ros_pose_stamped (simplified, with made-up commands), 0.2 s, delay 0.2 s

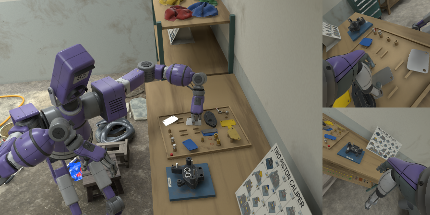R 481 -54 1089, 0 1 -100, 67 74 0, 96, tips 15 -12 123, 21 106 124, 4 106 125, -13 107 122. L 205 606 863, -20 9 -98, -72 67 21, 34, tips 15 -13 111, 15 -81 112, 6 -44 74, -10 -40 66. Base. Camera 1479 -371 2014, -71 43 -55, 56 83 -7
right_pose: {position: {x: 0.4814, y: -0.0544, z: 1.0894}, orientation: {x: -0.361, y: -0.932, z: -0.003, w: 0.001}}
right_gripper: {position: 0.0960}
right_thumb: {thumb_x: 0.0150, thumb_y: -0.0120, thumb_z: 0.1231}
right_index: {index_x: 0.0211, index_y: 0.1056, index_z: 0.1242}
right_middle: {middle_x: 0.0040, middle_y: 0.1063, middle_z: 0.1253}
right_ring: {ring_x: -0.0125, ring_y: 0.1067, ring_z: 0.1216}
left_pose: {position: {x: 0.2051, y: 0.6061, z: 0.8630}, orientation: {x: 0.401, y: -0.910, z: -0.083, w: 0.073}}
left_gripper: {position: 0.0339}
left_thumb: {thumb_x: 0.0151, thumb_y: -0.0134, thumb_z: 0.1106}
left_index: {index_x: 0.0154, index_y: -0.0808, index_z: 0.1117}
left_middle: {middle_x: 0.0065, middle_y: -0.0437, middle_z: 0.0741}
left_ring: {ring_x: -0.0100, ring_y: -0.0404, ring_z: 0.0660}
base: {forward: 0.0000, left: 0.0000, turn_left: 0.000}

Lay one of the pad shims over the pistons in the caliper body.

right_pose: {position: {x: 0.4814, y: -0.0545, z: 1.0892}, orientation: {x: -0.361, y: -0.932, z: -0.003, w: 0.001}}
left_pose: {position: {x: 0.2024, y: 0.6052, z: 0.8607}, orientation: {x: 0.401, y: -0.910, z: -0.083, w: 0.070}}
left_gripper: {position: 0.0340}
left_thumb: {thumb_x: 0.0152, thumb_y: -0.0132, thumb_z: 0.1106}
left_index: {index_x: 0.0154, index_y: -0.0809, index_z: 0.1117}
left_middle: {middle_x: 0.0065, middle_y: -0.0437, middle_z: 0.0742}
left_ring: {ring_x: -0.0100, ring_y: -0.0402, ring_z: 0.0665}
base: {forward: 0.0000, left: -0.0001, turn_left: 0.000}
